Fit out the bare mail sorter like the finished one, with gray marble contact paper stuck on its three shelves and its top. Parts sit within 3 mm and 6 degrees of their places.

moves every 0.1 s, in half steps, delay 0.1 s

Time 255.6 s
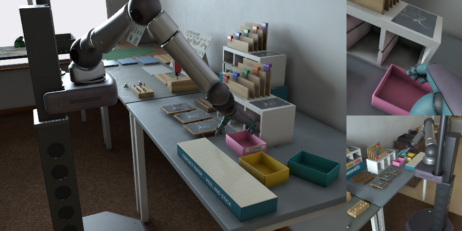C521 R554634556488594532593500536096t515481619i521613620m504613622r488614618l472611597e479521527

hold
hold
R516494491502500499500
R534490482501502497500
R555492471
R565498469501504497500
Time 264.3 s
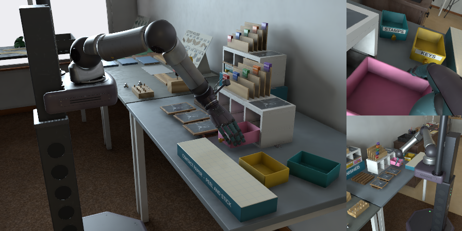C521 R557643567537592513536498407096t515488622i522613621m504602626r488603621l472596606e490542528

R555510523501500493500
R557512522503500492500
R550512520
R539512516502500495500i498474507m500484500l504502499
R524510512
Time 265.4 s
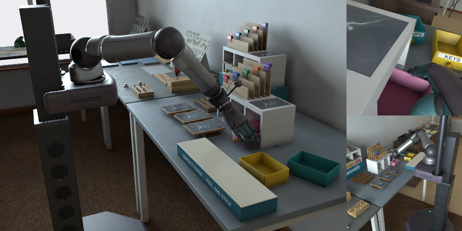C521 R571646573541590515536499407096t516487622i522613621m504602626r488602621l472597606e496549536

Rt499504501i499494503m500496500r500498501l501500500
Rt500499500i500502499m500501500r500501500l500499500
Rt499498500i500505498m500503500r500503500l499502499
Rt499497499i500508496m500505499r500505499l500505498
Rt498493496i500508494m500511495r500509497l500512493
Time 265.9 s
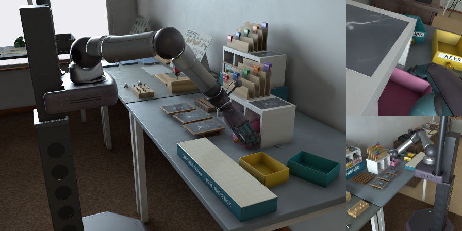C521 R571646573541590514536498407096t517481621i522616620m504605626r487606621l471597606e496549536

Rt498494496i500502498r500509496l500512492
Rt498496496i500496501m500505497r500507496l501507495
Rt499501500r500502498l501505497
Rt500505501i500498500r500499500
Ri500492503r500495503l500498501
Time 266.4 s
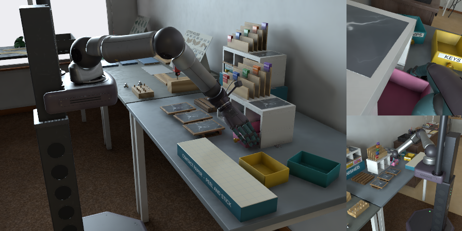C521 R571646573541590514536498407096t515477618i521614620m504614621r487615617l472610598e496549536

Rt500503501i500498499r500499501l500501500
R498500501t500501501i500500498
R496488502i500503496r500502499
R496470500i500503498e488476488
R492452497i500501500
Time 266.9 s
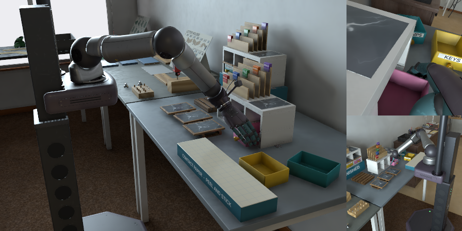C521 R571645573541590514536498407096t515481619i521612619m504613621r487614618l472611597e496548536

R490446498i500500501
R492448497
R494458500
R496472500
hold
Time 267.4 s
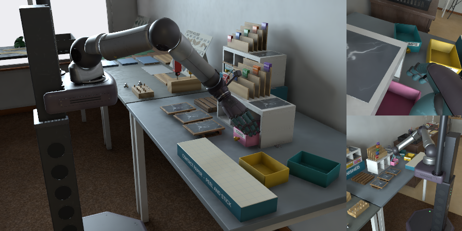C521 R570635572542590514536498407096t515481619i521613620m504613621r487614618l472611597e493541533

hold
hold
hold
R484502494500502504500t500512505i500489505m500488504r500488504l500490507
R469500487500504506500
R456500482500506511500t500511504i500490504m500489503r500489503l500491506
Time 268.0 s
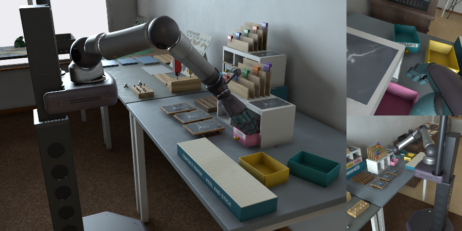C521 R569634572540590514535499406096t515485621i521608622m504608623r487608620l472607601e492540533

R451500481500506511500t500507502i500492502m500490501r500488501l500492504
R449502482500506511500t500506501i500486501m500487500r500488500l501491504e478478479
R451504481500506511500t500503500i500486500m500488500r500488500l501491504e481484480
R462518486499504509500t500502500i500489500m500495500r500495500l500493503
R472534490t500510500m500495500r500496500l500495502
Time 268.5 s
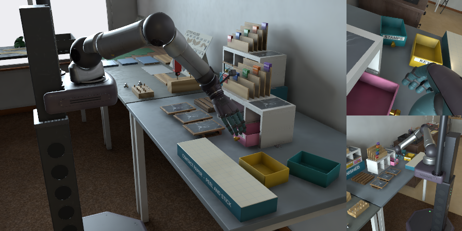C521 R559634568534593513531502405078t515497625i521589625m504590625r487590622l473593608e489537529

R485550495500502504500t500506501m500498500
R496554500501500502500t500517501i500493500m500494500
R516542506501500497500t500502499i499500500m500499500r500499500
R536524513503500492500t500499499i500501500
R550510520502500490500t500498499
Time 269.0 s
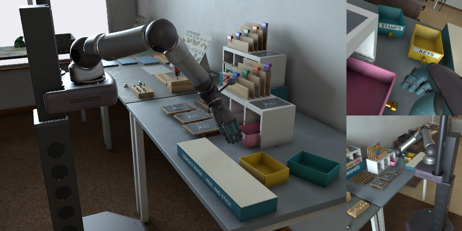C521 R558643567533594513531502405061t515509625i521584625m504585625r487587622l472589609e491542529

R555502523504500490500e513514516
R557500522504500490500e514516518
R555500523504500490500e513518516
R547500519503500492500
R537500515502500495500
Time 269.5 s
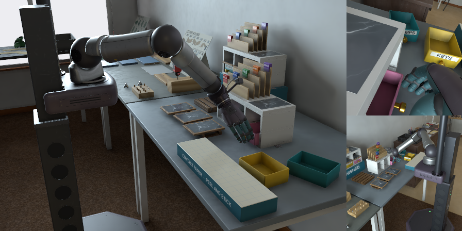C521 R570643572539591515531503405064t515507624i521586625m504586625r487587622l472589609e494547534

R527500513
R521500509
R513500505
hold
hold
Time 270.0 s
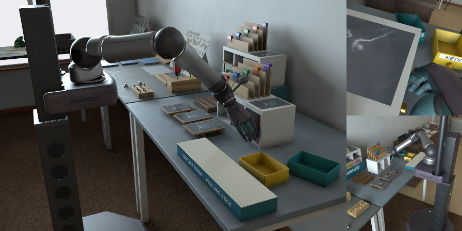C521 R575643574540590516530503405064t514507624i520586625m504586625r487587622l472589609e496549536

Ri502501500
Rt502500500
Rt503500500i503501500
R492498497t503487500i504514500m500512500r500512500l500508497
R469494489t504475496i504528495m500523498r500523498l499519490
R446490496497498499500t504465489i504536490m500523497r500524496l500519490
R427486522494496502500t502465486i502535486m500518495r500516495
R414484558492494508500t499475488i500520490r500509496e500466515
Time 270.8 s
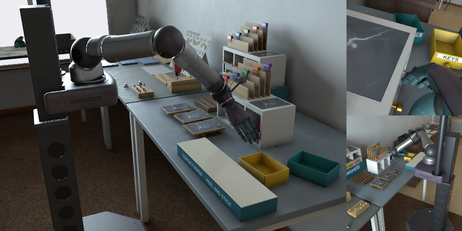C521 R572643573541590515530502405095t518495624i523605624m504606624r487607620l472603603e495547535

R409488579489494511500t500498499i498497501l500504497e513476536
R404492592488494514500t498506504i497492503m500502499r500502499l500504497e518478549
R403490595487492516500t498506504i498494502e522480558
R403486595486492519500t500504502i499499499e522482564
R405482596486492519500t499502501i500502498l499503497e521482567
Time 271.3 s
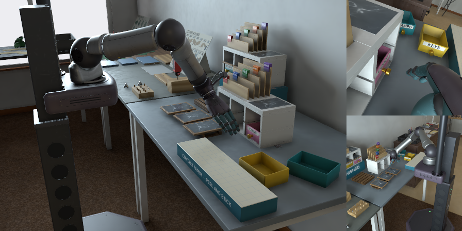C521 R553640588533594511535498406096t517476617i521613621m504615620r487616616l473609599e498543542

R415484587488492518500i500503497e519486566
R429490573490494517500t498501500i500504497e516492558
R452496550493496514500i500504497l499503497e511496541
R472500527i500504497
Ri501504497
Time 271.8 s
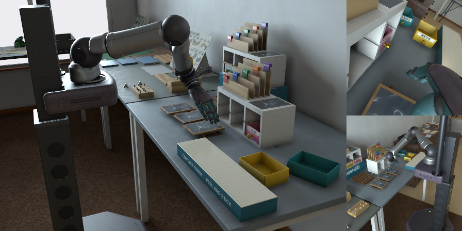C521 R536637605521598504540495408096t515479618i521611622m504615620r487616616l473610598e502542555

R496502502i501504497
Ri501504497
Ri500504497
Ri500504497
Ri500504497
R499502498i500504497
Ri500504497
Ri500504497
R499502498i500504497
Ri500504497
Ri500504497
Ri501504497
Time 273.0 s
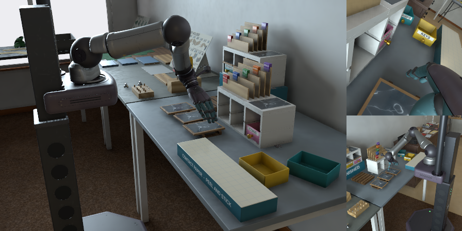C521 R534637606519598503540495409096t515479618i520611622m504615620r487616616l473610598e503542556

R499504498i501504497
R498520496i501503497
R496538495
R496552495
R498556494
R498556496
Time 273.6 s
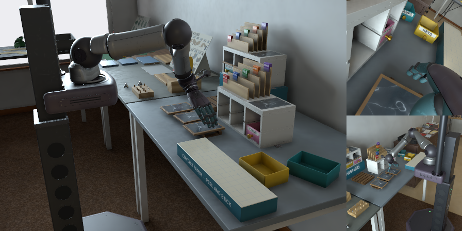C521 R534643605519598503540495409096t515479618i521614619m504615620r487616616l473611598e503545557

R498550496
R497536499
hold
hold
hold
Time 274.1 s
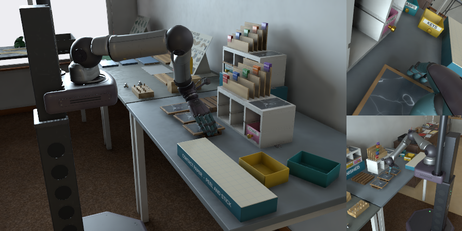C521 R534651605519598503540495408096t515479618i521614619m504615620r487616616l473611598e505551559

hold
Rt500502501i500495502m500494501r500494502
Rt500509504i501494502r498494502
Rt500507503i501494502m499494501r498494502
Rt501507503i501494502m499494501r499494502
Rt500508503i500494502m500494501r500494502
Rt500510504m500494501r500494502
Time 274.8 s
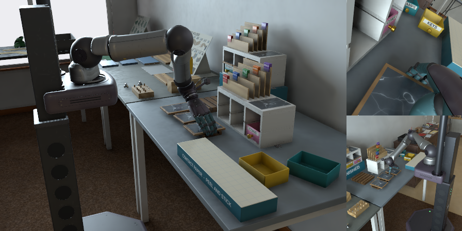C521 R534651605519598503540495409096t515484621i522609621m503609621r486609619l472611598e505551559

Rt499511504m500494501r500494501
Rr500494501
Rt500514504m501494501
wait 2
R499492498e497490493
R499480498e495486489
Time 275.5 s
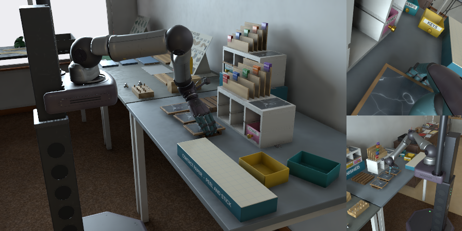C521 R534651605519598504540495409096t516483621i522608621m504606622r486606619l472611598e505550558

R501464497e492470486
R505454491
R523458471
R544468445500498500500
R561480418
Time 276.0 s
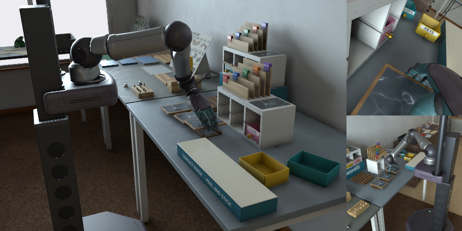C521 R535644604520598503540495409096t516484621i522608621m504606622r486605619l472611597e503546556

R569484400e467468427
R569484389e462472420
R565484384500498500500
R556486386
R549488389501498497500
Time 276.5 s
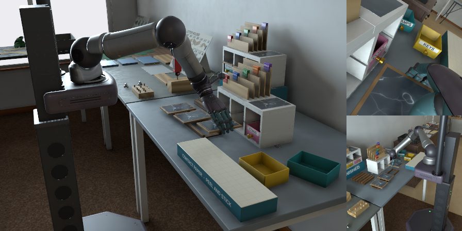C521 R549640584519598504541495409096t516484621i522608621m504606622r486605619l472611597e497541541

R545494410
R540500434
R527502465e489498483
R513502484499500498500
hold
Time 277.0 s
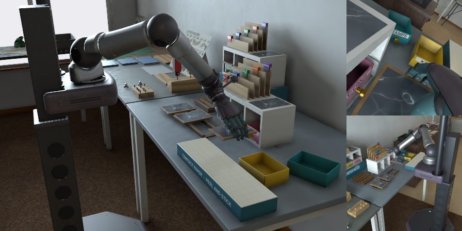C521 R559639566520598504542496409096t516484621i522608621m504606622r486605619l472612597e492538533

hold
hold
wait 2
R497500503
hold
hold
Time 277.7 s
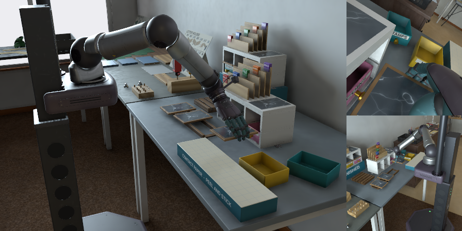C521 R559639566520598504542495409096t516484621i522608621m504606622r486605619l472612597e491539532

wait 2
R500502506501498502500
R504502509501496502500
R507502512501496502500
R508500510
R509500507501498502500
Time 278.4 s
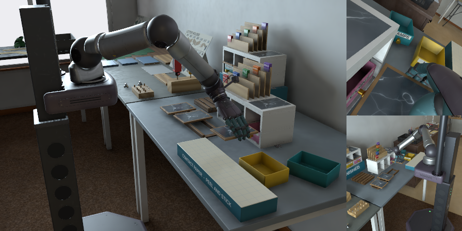C521 R560639567519598505544496410096t516484621i522608621m504606622r486605619l472612597e492539533

R509500505
R506500504
hold
hold
hold
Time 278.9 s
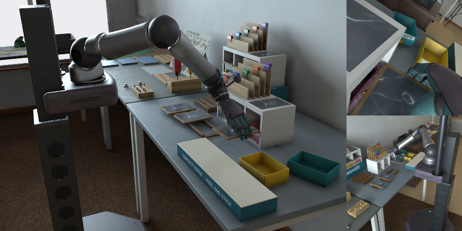C521 R562639568518598505544497410096t516484621i522608621m504606622r486605619l472612597e493539534

hold
hold
R499500498
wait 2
R501500497
R502500495500504500500
R503500497500506500500
R501500502500508500500
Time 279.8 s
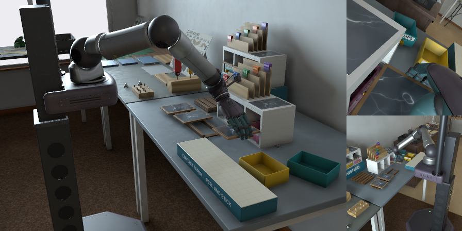C521 R562639568519598505544497410096t516484621i522608621m504606622r486605619l472612597e493539534

R500500506499510498500
R500502506499510498500
R500502504500508500500
hold
hold
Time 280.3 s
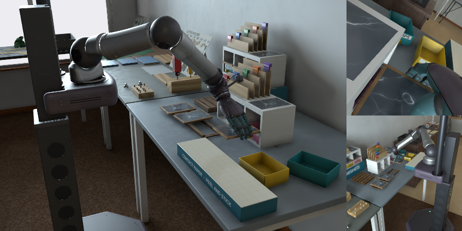C521 R562639568519598504538496408096t516483621i522607621m504606622r486605619l472612597e494540536

hold
R506500504
R515500509500502500500
R524500512501502497500
R527500513503502492500
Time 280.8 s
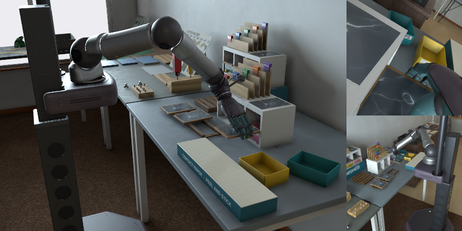C521 R564639569519598504537496407096t516483621i522607621m504606622r486605619l472612597e495541536

R529500512505500485500
R526502511509500479500
R522502510508500477500e495506489
R516502508509500479500
hold
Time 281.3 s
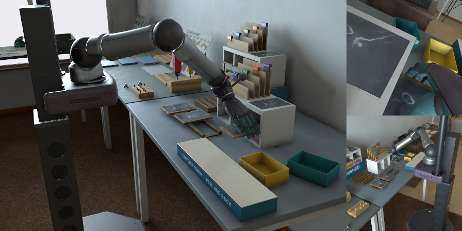C521 R570639572530595508537496407096t516483621i522607621m504606622r486605619l472612597e496543537

R503500503503500492500
R501500502
hold
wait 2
Rt500507502i500498500m500497500r500498501
Rt500499500i500499500m500499500r500500501l500501500
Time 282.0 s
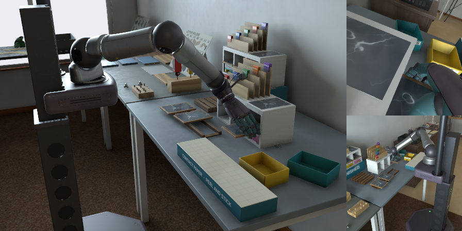C521 R572639572534593510536496407096t516484621i522608621m504606622r486605619l472612597e495544536

Rt500498499i500502499m500502499r500502500l500502498
Rt500496497i500505497m500505497r500504499l500504497
Rr500504499
Ri500502499l500503498
Rt499496498m500503500r501509496l500502498
Rt499497499i499502501m500504501r501509495l501500500
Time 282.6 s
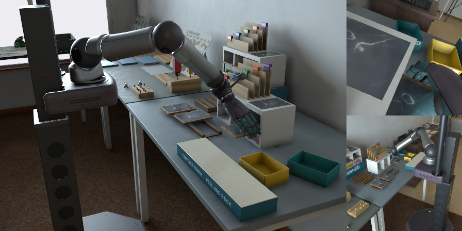C521 R572639572535593510536496407096t516479618i522612618m504610619r486610619l472616593e495544536

R496494500t499498499i499503500m500505500r501507496l500499501
R493484499i499503499r501502499l500499501
R490474498
R490470498i500501499m501501500l500499501
R492476497
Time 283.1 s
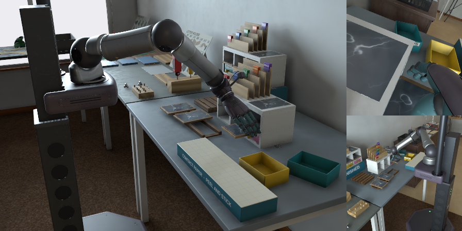C521 R571637572535593510537496407096t515477617i521615618m503616619r488618615l472615594e495542536

R495486498i500501500m500501500
R497494499
hold
hold
R475500491500502504500t500505503i500493504m500494504r500494504l500494504
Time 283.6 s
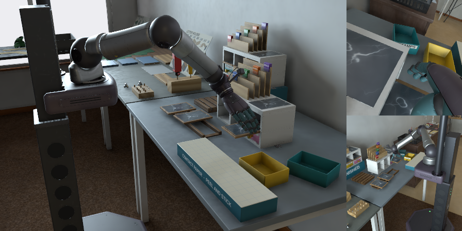C521 R570633572535593510536496407096t515477617i521616618m504617619r488618615l472614595e494540535

R451500481499504509500t500512506i500487507m500488506r500488507l500489508
R426500472499506513500t500512506i500487506m500488505r500488506l500490507
R413500467500506515500t500511505i500487504m500488503r500488503l500490506e466468464
R407500465499508518500t500512503i500490502m500489501r500488501l500492505e462468462
R409504464499508518500t500510501i500494500m500494500r500494500
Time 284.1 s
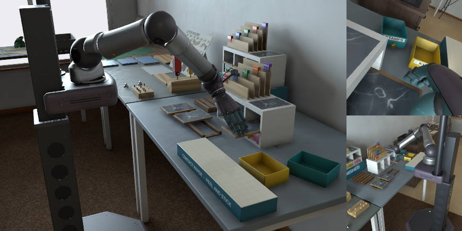C521 R558633567528596509534499406096t515490624i521600625m504602625r488603622l472601604e490536532

R426516472500506515500t500506500i500496500m500495500r500495500
R448528480500504511500t500503500m500497500r500497500
R485530495502502504500t500507501i500496501m500496500l501498501
R516524508503500497500t500501500i500499500m500499500l501499501
R540512518504500490500t500508500i500496500m500499500
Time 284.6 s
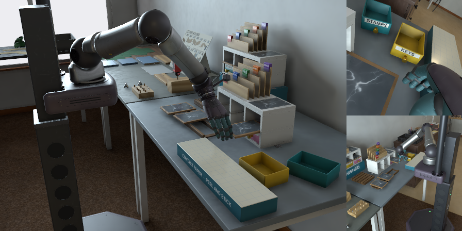C521 R547637563520598508530501405078t515501625i521593626m504594625r488595622l472597606e486534527

R550506520505500485500t500497499i500501499
R555500523506500484500e513514510
R557502522506500484500
R557500522506500484500
R555500523506500484500
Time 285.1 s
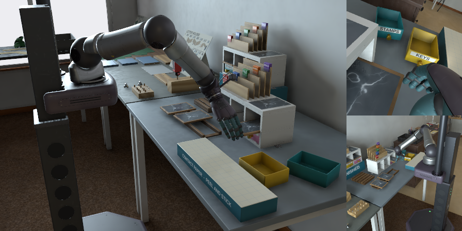C521 R558638567530595512530502405079t515500624i521594625m504594625r488595622l473594607e490539529

R555500523505500485500
R552500522505500485500
R544500516
R534500514
R526500511501500497500
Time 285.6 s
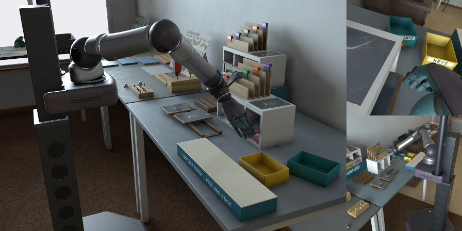C521 R569638572538591515531503405080t515499624i521594625m504594625r488595622l473594607e493543533

R521500509501500497500
hold
R506500504
hold
Rt503500501i501500501
Ri502500501
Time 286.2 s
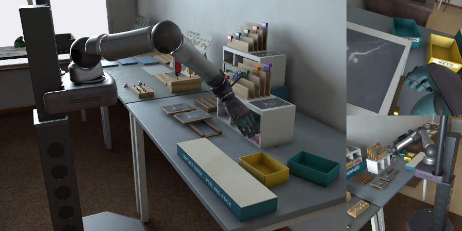C521 R573638573539591515530503405080t512499624i519594625m504594625r488595622l473594607e495544535

Rt504500501
R493500499t505500500i503500500e494498490
R480498493t503502500i502499500m500499500e485488480
R467496488t502508501i501496501m500498500
R459494485t501513501i500493501m500496500
R464494487t500498500i500501500m500501500
